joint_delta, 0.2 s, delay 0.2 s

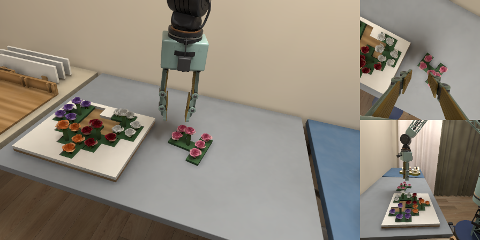R joints 50 50 92 1 39 -30, 576 -648 144, 0 2 -100, -35 -94 -2, 58. Torso joints 193. Base. Camera -2 -369 589, 72 -36 -59, -40 -91 8

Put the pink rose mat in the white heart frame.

R526514467488510449500
